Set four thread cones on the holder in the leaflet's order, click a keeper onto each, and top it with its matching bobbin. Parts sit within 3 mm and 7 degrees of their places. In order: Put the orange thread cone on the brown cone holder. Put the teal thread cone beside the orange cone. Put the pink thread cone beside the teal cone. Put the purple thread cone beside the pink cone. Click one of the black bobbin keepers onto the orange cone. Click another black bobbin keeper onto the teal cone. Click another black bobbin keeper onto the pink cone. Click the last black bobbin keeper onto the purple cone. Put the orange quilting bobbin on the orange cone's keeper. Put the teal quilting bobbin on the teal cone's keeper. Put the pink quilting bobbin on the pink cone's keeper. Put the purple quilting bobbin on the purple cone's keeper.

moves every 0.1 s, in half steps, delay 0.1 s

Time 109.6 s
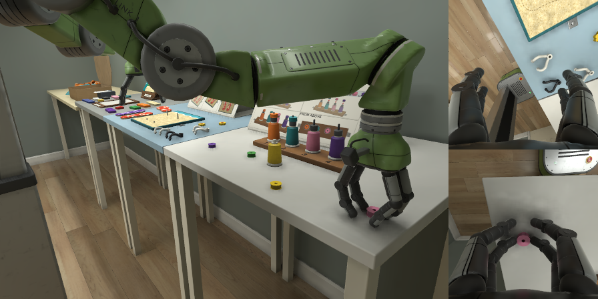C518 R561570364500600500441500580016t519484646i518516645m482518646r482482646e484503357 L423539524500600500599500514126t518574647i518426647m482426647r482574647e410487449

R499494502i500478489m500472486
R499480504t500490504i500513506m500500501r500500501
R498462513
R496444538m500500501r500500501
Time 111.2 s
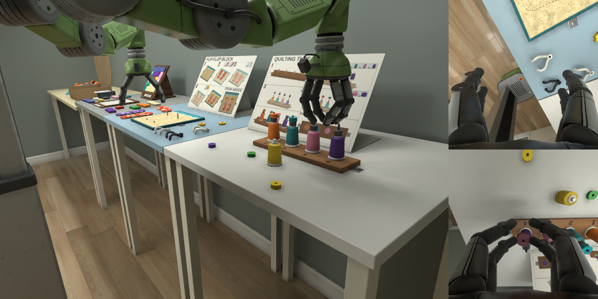C518 R556539424500600499441501580018t519483646i518517646m482518647r482481647e497485379 L423539525500600500599500514126t518574647i518426647m482426647r482574647e410487449

R494494595m500496499
R494512566r500505498
R496526534r500505498
R499522509m500495499
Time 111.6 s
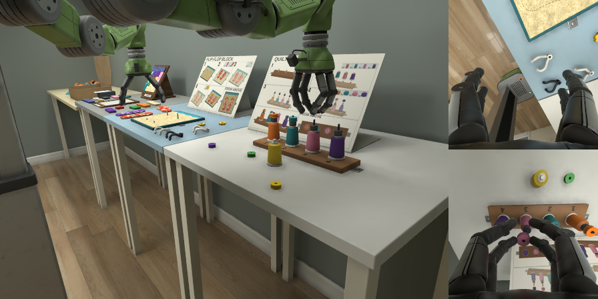C518 R555539442500600499441501581018t519483646i518517646m482518647r482482647e501483388 L423540525500600500599500514126t518574647i518426647m482426647r482574647e410487449

R498506499r500505498
hold
Rm500494498
R499500497
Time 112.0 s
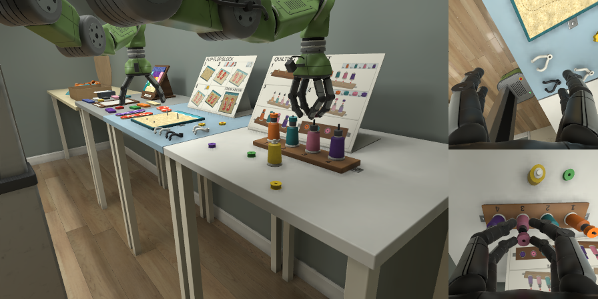C518 R555541443500600500441500580018t519483646i518517646m482518647r482482646e501483388 L423539524500600500599500514126t518574647i518426647m482426647r482574647e410487449

Rr500506499
Rm500494498
R501500496
Rr500506498
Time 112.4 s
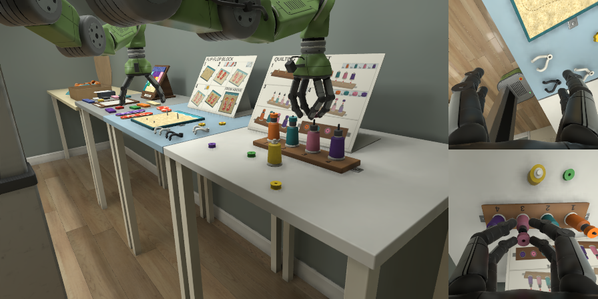C518 R555541443500600500441500580018t519483646i518517646m482518647r482482647e501483388 L423540525500600500599500514126t518574647i518426647m482426647r482574647e410487449

Rm500493498
hold
hold
R499502497
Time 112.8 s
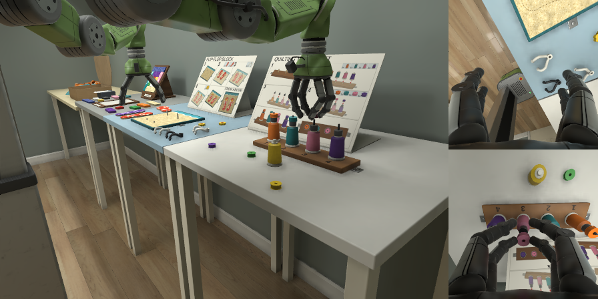C518 R555541442500600500441500580018t519483646i518517646m482518647r482482647e501483388 L423539525500600500599500514126t518574647i518426647m482426647r482574647e410487449

R499506497r500507497
R499508497
R499508497
R499510497m500492497r500507498
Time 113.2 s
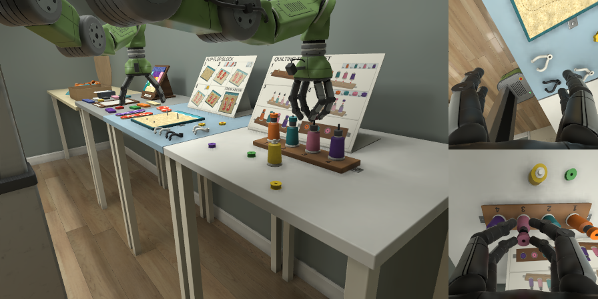C518 R555543442500600500441500580018t519483646i518517646m482518647r482482646e501484388 L423539525500600500599500514126t518574647i518426647m482426647r482574647e410487449

R498512499
R498516499
R499516497
R499510497
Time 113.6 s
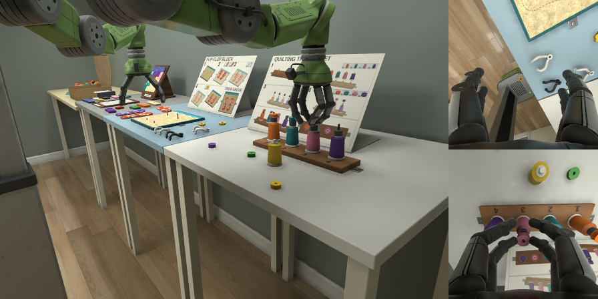C518 R555546442500600500441500581018t519483646i518517646m482517646r482482647e501485388 L423539525500600500599500514126t518574647i518426647m482426647r482574647e410487449

Rr500508498
hold
hold
hold
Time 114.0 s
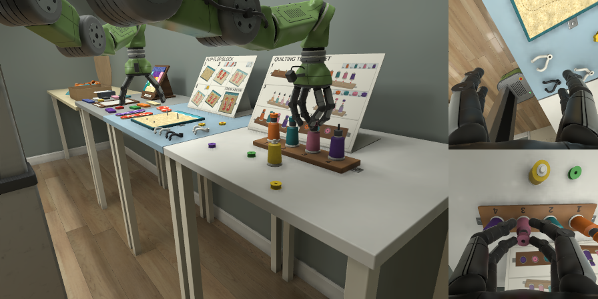C518 R555547442500600500441500580018t519483646i518517646m482517646r482482647e501486388 L423539525500600500599500514126t518574647i518426647m482426647r482574647e410487449

hold
Rt500496500i500505500m500497498r500504498
R499498497t500492500i500509500m500502498r500499498
Rm500504498r500497498
Rm500504499r500496498
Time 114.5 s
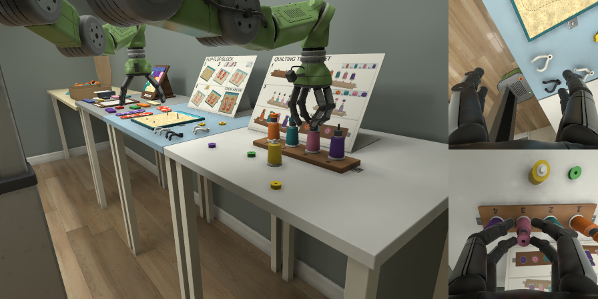C518 R555547442500600500441500580032t519476646i518524646m482520645r482481645e501486388 L423539525500600500599500514126t518574647i518426647m482426647r482574647e410487449

Rm500505501r500495500
R498494499r500495501
R494480501m500503502r500496502
R485466504m500502501
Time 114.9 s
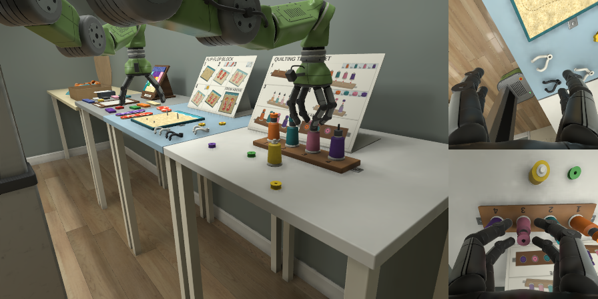C518 R555545442500600500441500580035t519475646i518526646m482524646r482475646e501485388 L423539525500600500599500514126t518574647i518426647m482426647r482574647e410487449

R461462515
R435466528e471498504 Le502498501
R415482536
R407500541500502500500
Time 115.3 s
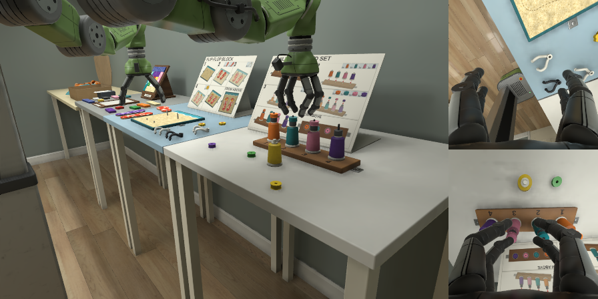C518 R543539448500600500441500580035t519475646i518526646m482525647r482474647e495484388 L423539525500600500599500514126t518574647i518426647m482426647r482574647e410487449

R404512541
R403520543
R406524542
R407528541
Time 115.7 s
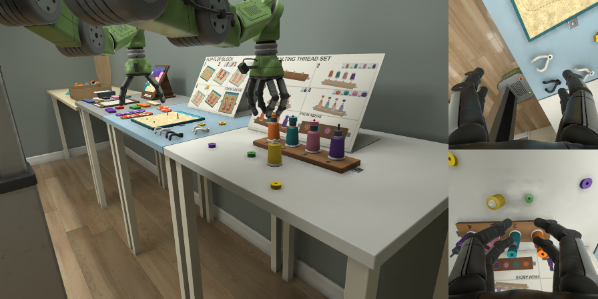C518 R523543457501600500441501581035t519475646i518526646m482525647r482474647e487485389 L423539525500600500599500514126t518574647i518426647m482426647r482574647e410487449

R410530540
R408532539
R408534539
R410534540
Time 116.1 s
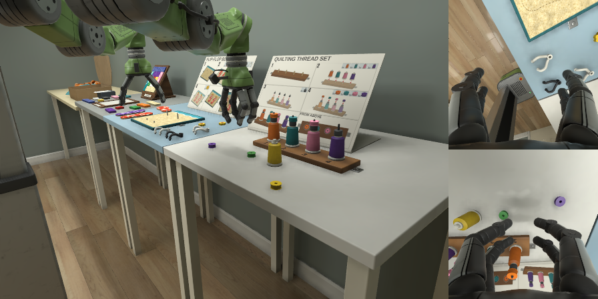C518 R504550466501600500441501581035t519475646i518526646m482525647r482474647e481487393 L423539525500600500599500514126t518574647i518426647m482426647r482574647e410487449

R413534540
R416534535
R430528528
R450520520
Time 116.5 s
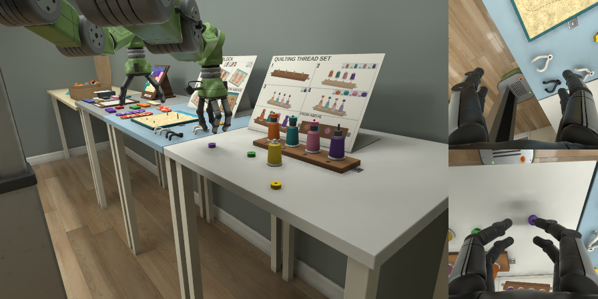C518 R487557474501600499441501581035t519475646i518526646m482525647r482474647e475488398 L423540525500600500599500514126t518574647i518426647m482426647r482574647e410487449

R474508509
R492502502
hold
hold
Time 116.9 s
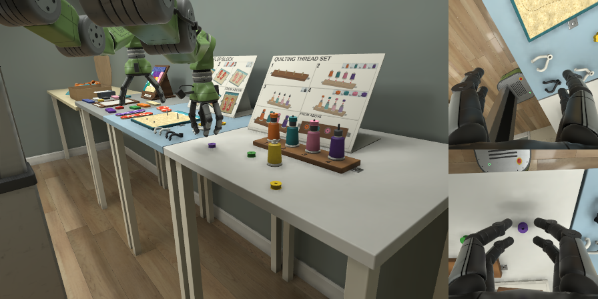C518 R484558476500600500441500581035t519475646i518526646m482525647r482474647e474488400 L423539525500600500599500514126t518574647i518426647m482426647r482574647e410487449

hold
hold
R499498497
R499496497
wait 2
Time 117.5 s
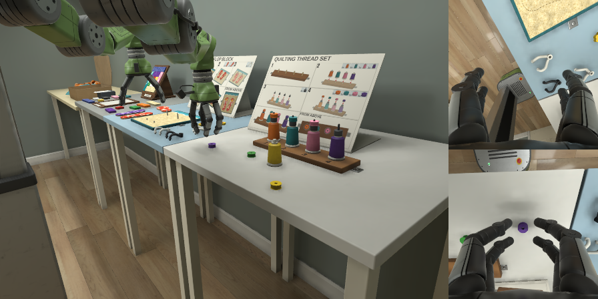C518 R484558476500600500441500581035t519475646i518526646m482525647r482474647e474488400 L423540525500600500599500514126t518574647i518426647m482426647r482574647e410487449

hold
R501514496
R499528494500498500500
R499540494
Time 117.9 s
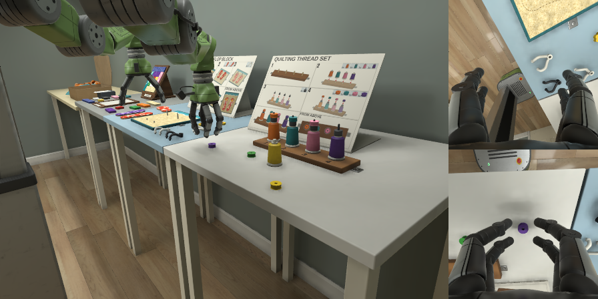C518 R484561476500600500441500581035t519475646i518526646m482525647r482474647e474489400 L423539525500600500599500514126t518574647i518426647m482426647r482574647e410487449

R501542496
R501538496
R499528497
R499516497
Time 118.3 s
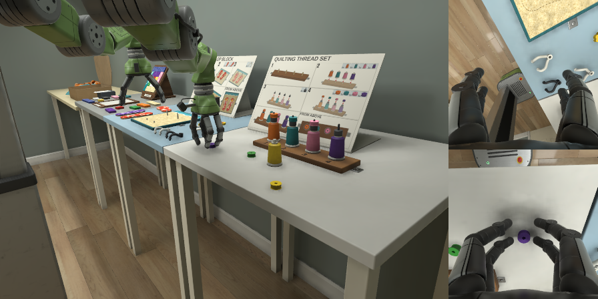C518 R484569476500600500441500581035t519475646i518526646m482525647r482474647e475491400 L423539525500600500599500514126t518574647i518426647m482426647r482574647e410487449

hold
hold
hold
Rt500504500i500495500m500495500r500505500
hold
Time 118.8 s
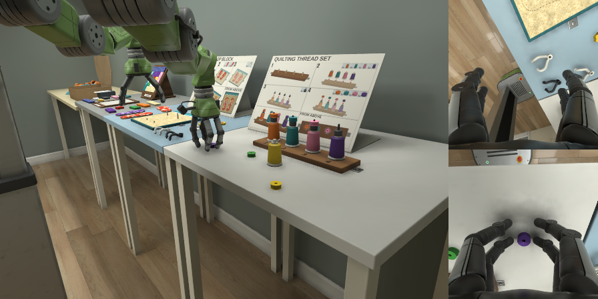C518 R484570475500600500441500580034t519476646i518525646m482525647r482475647e475492400 L423539525500600500599500514126t518574647i518426647m482426647r482574647e410487449

Rt500504500m500495500r500505500
Rt500504500i500495500m500495500r500505500
Rt500504500r500504500
Rt500505499i500492498m500492498r500508498
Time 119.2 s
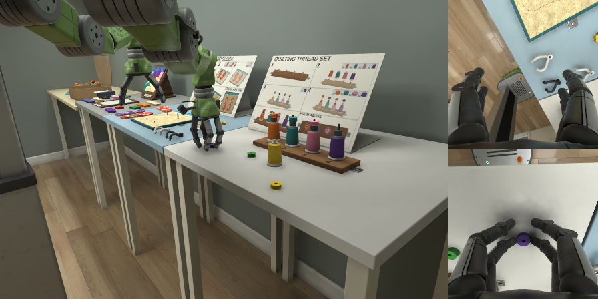C518 R484570475500600500441500580022t519481646i518519646m482519647r482481647e475492400 L423539525500600500599500514126t518574647i518426647m482426647r482574647e410487449

Rt500512496i500482493m500482493r500519493
Rt500518492i500474487m500472486r500528486
R503488495t500513494i500481491m500475488r500525488
R507470493t500491504i500513506m500500501r500500501
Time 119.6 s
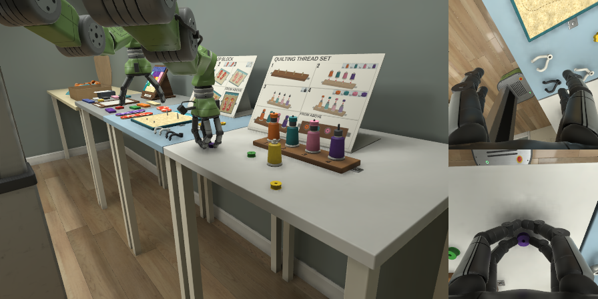C518 R484569475500600500441500580000t519492642i518503640m482517646r482483646e475491400 L423540525500600500599500514126t518574647i518426647m482426647r482574647e410487449

R525452481
R554440467
R576442452
R588446446
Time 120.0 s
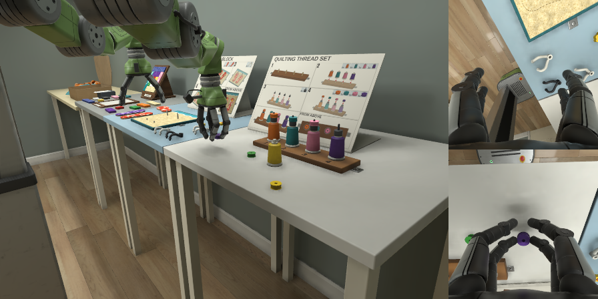C518 R494558470500600500441500580017t519483647i518516646m482519647r482481647e477490394 L423539525500600500599500514126t518574647i518426647m482426647r482574647e410487449

R593452442r500502499
R595456442m500497499r500503499
R597458443
R597462443r500503499
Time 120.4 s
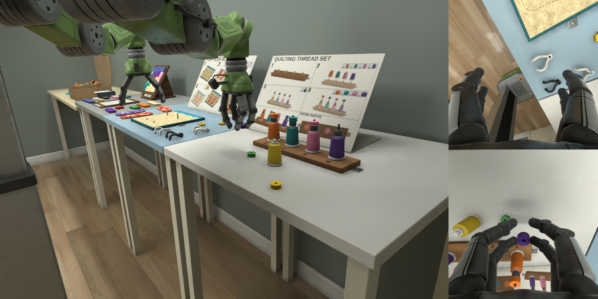C518 R513549458500600501441500580018t519483647i518517647m482519647r482482647e483488387 L423539525500600500599500514126t518574647i518426647m482426647r482574647e410487449

R595464442m500497499
R597466440m500496499
R599468439r500504499
R599472439
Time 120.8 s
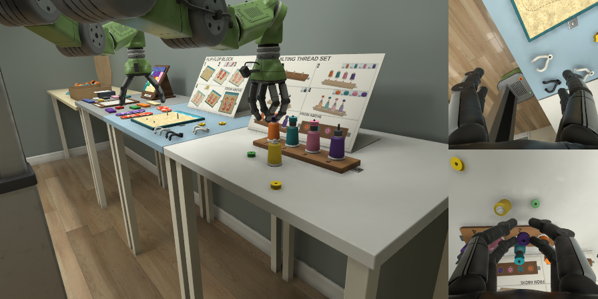C518 R534542446500600500441500580018t519483647i518517647m482518647r482482647e489485383 L423539525500600500599500514126t518574647i518426647m482426647r482574647e410487449

R598474441
R599478439m500495498r500504498
R597484440r500505498
R593494442
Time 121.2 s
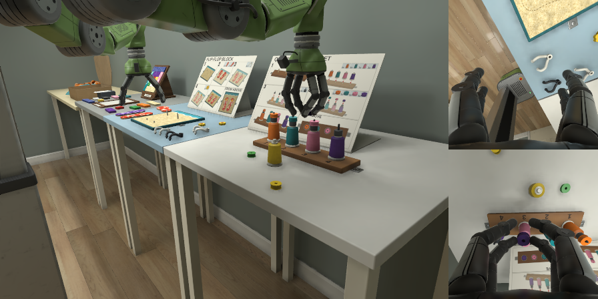C518 R555537434499600500441500580018t519483647i518517647m482518647r482482647e498483382 L423539525500600500599500514126t518574647i518426647m482426647r482574647e410487449

R576506452
R547522469
R523524484
R506512495m500495499
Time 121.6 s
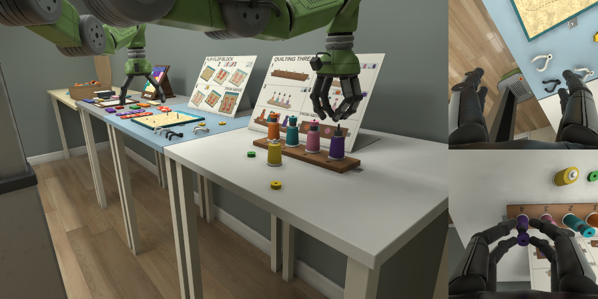C518 R566541427499600500441500580018t519483647i518517647m482518647r482482647e504484381 L424539524500600500599500514126t518574647i518426647m482426647r482574647e410487449

Rr500506499
Rr500506498
Rm500494498
Rr500506498
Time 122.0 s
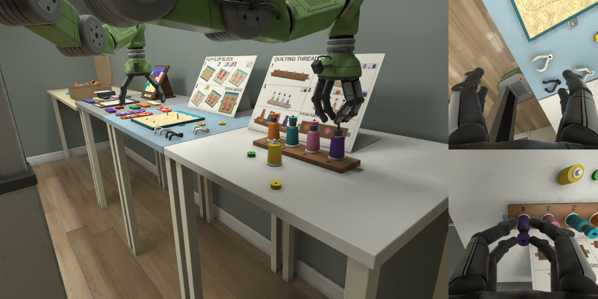C518 R566541427500600500441500580018t519483647i518517647m482518647r482482647e504484381 L423539525500600500599500514126t518574647i518426647m482426647r482574647e410487449

hold
R499500497
R500504500m500493498
R500508500r500506498
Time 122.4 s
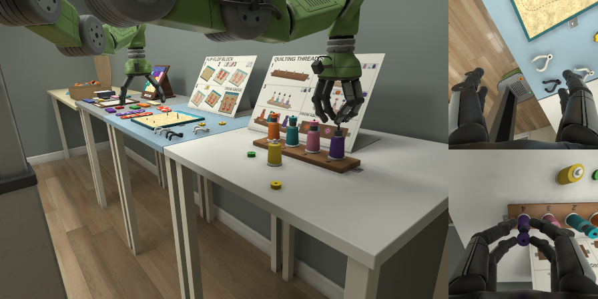C518 R566542427500600500441500581018t519483647i518517647m482518647r482482647e504484381 L423539525500600500599500514126t518574647i518426647m482426647r482574647e410487449

R498510499
R498510499r500507498
R498510499
R499512497
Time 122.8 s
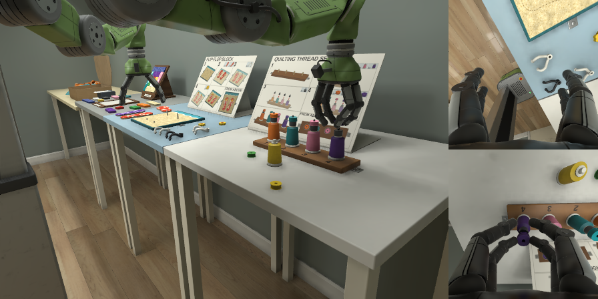C518 R567544427500600500441500580018t519483647i518517647m482518647r482482647e504485382 L423539525500600500599500514126t518574647i518426647m482426647r482574647e410487449

R498516496
R499516497m500492497
R498510499
hold
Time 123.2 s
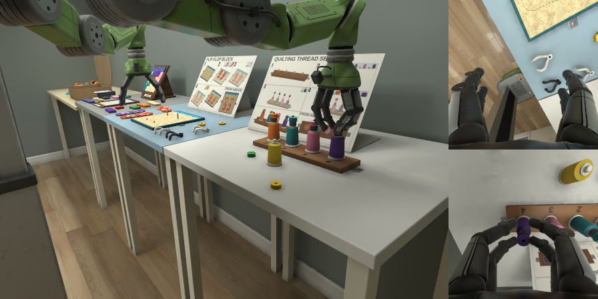C518 R567547427500600500441500581018t519483647i518517647m482518646r482482647e504486382 L423539525500600500599500514126t518574647i518426647m482426647r482574647e410487449

hold
Rr500508498
hold
Rt500499500i500501500m500493498r500507498
Rt500494500i500506500m500499498r500501498
R499498497t500491500i500510500m500504499r500497499
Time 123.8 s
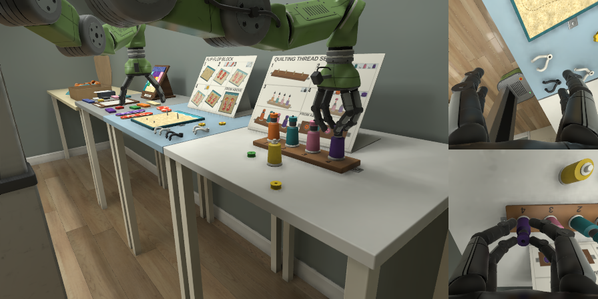C518 R566547427500600500441500581021t519481647i518518647m482518646r482482647e504486381 L423539525500600500599500514126t518574647i518426647m482426647r482574647e410487449

Rt500492500i500508500m500505499r500495499
Rm500506500r500494500
Rm500506501r500494501
R498496499
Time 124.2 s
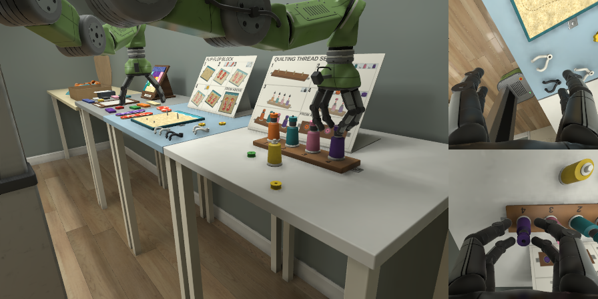C518 R567547427500600500441500580037t519473647i518526647m482524646r482476646e504486381 L423539525500600500599500514126t518574647i518426647m482426647r482574647e410487449

R498484499
R497466498
R485448487
R465436474501500503500
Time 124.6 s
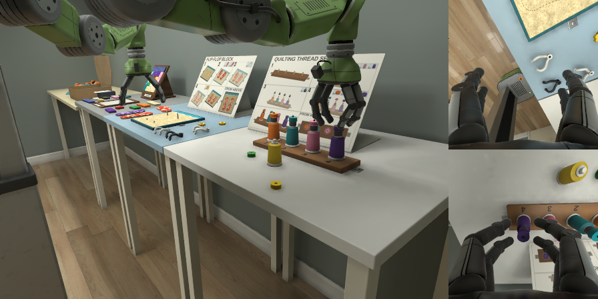C518 R565541426500600500441500580037t519473647i518526647m482526646r482474647e503484381 L423539525500600500599500514126t518574647i518426647m482426647r482574647e410487449

R443436456
R427446443
R431462446
R446474458
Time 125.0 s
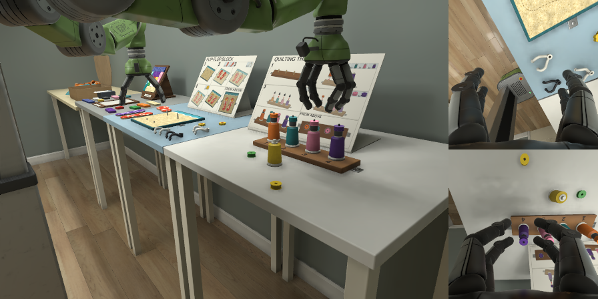C518 R553530417500600501441500580037t519473647i518526647m482526646r482474647e491481372 L423539524500600500599500514126t518574647i518426647m482426647r482574647e410487449

R466484475
hold
hold
hold
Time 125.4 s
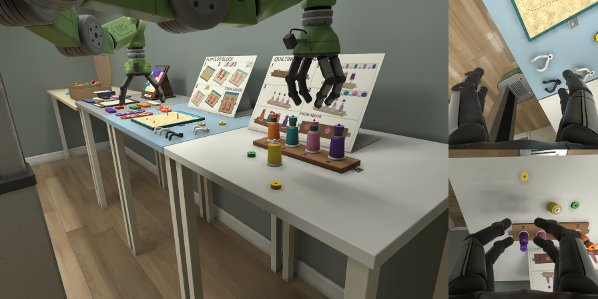C518 R548528414499600500441499580037t519473647i518526647m482526646r482474647e488480369 L423539525500600500599500514126t518574647i518426647m482426647r482574647e410487449

hold
hold
hold
R495500497
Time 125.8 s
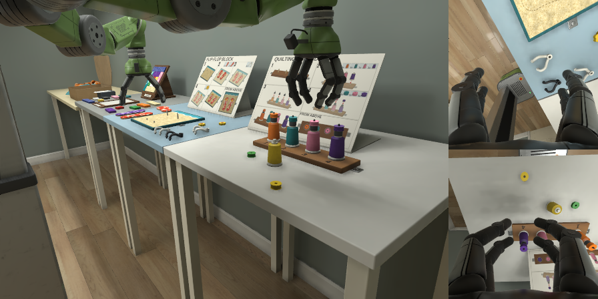C518 R548528414499600500441499580037t519473647i518526647m482526646r482474647e488480369 L423539524500600500599500514126t518574647i518426647m482426647r482574647e410487449

R495500497
hold
hold
hold
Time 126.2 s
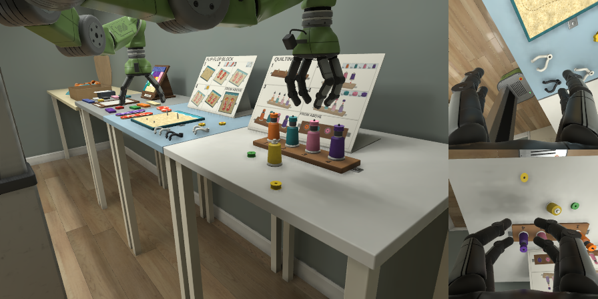C518 R548528414499600500441499580037t519473647i518526647m482526646r482474647e487480369 L423539525500600500599500514126t518574647i518426647m482426647r482574647e410487449

hold
hold
hold
hold
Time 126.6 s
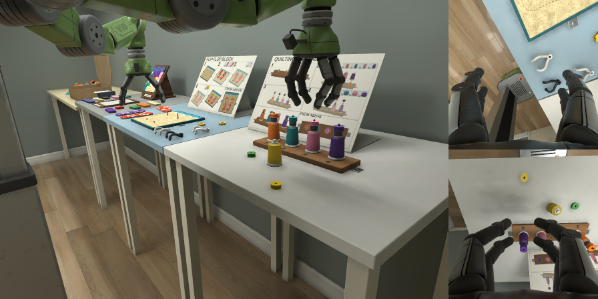C518 R548528414499600500441499580037t519473647i518526647m482526646r482474647e487480369 L423539524500600500599500514126t518574647i518426647m482426647r482574647e410487449

hold
hold
hold
hold
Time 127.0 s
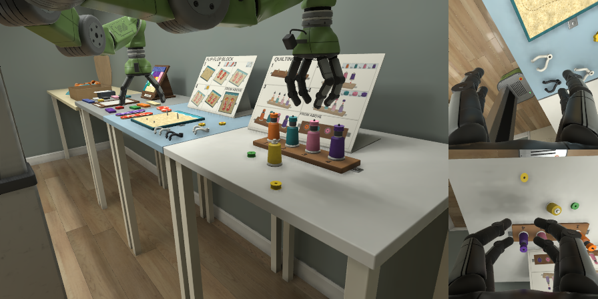C518 R548528414499600500441499580037t519473647i518526647m482526646r482474647e487480369 L423539524500600500599500514126t518574647i518426647m482426647r482574647e410487449

done
